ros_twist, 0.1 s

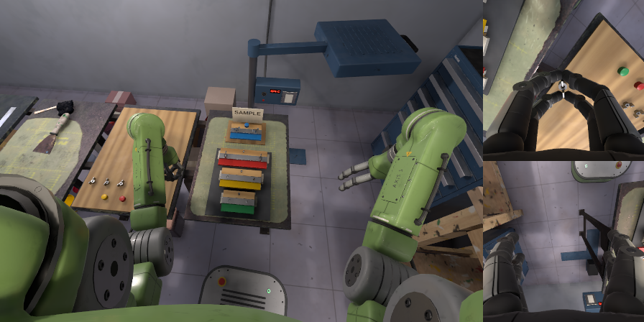R 433 -311 204, 0 0 -100, 0 100 0, 126, tips 18 -74 147, 18 74 147, -18 74 147, -18 -74 147. L 423 325 97, 0 1 -100, -62 78 1, 0, tips 19 3 146, 18 -8 146, -18 -7 146, -18 8 146. Base. Camera 100 12 783, 52 9 -85, 17 -99 0

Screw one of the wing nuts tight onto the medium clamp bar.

right_twist: {linear: {x: 0.000, y: 0.000, z: 0.000}, angular: {x: 0.00, y: 0.00, z: 0.00}}
right_gripper: {position: 0.126}
right_thumb: {thumb_x: 0.000, thumb_y: 0.000, thumb_z: 0.000}
right_index: {index_x: 0.000, index_y: 0.000, index_z: 0.000}
right_middle: {middle_x: 0.000, middle_y: 0.000, middle_z: 0.000}
right_ring: {ring_x: 0.000, ring_y: 0.000, ring_z: 0.000}
left_twist: {linear: {x: 0.041, y: -0.220, z: 0.002}, angular: {x: 0.01, y: 0.02, z: 1.18}}
left_gripper: {position: 0.000}
left_thumb: {thumb_x: 0.000, thumb_y: 0.000, thumb_z: 0.000}
left_index: {index_x: 0.000, index_y: 0.000, index_z: 0.000}
left_middle: {middle_x: 0.000, middle_y: 0.000, middle_z: 0.000}
left_ring: {ring_x: 0.000, ring_y: 0.000, ring_z: 0.000}
cmd_vel: {linear: {x: 0.000, y: 0.000}, angular: {z: 0.00}}
